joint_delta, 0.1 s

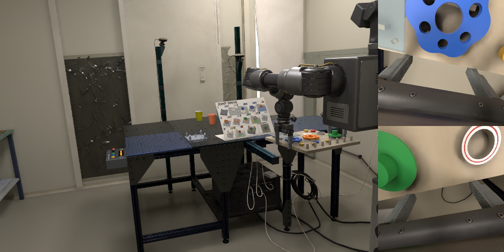R joints 91 29 -111 92 -71 0 58, 544 -244 95, 0 -2 -100, 100 8 0, 101. L joints 93 14 -113 95 -68 1 -95, 514 125 96, 0 2 -100, -100 -8 0, 102. Torso joints 782. Base. Camera -932 1004 574, 95 -23 -20, -25 -97 -7

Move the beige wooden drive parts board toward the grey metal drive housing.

R502495514511512510510501 L501500515510517495514500 B526501565
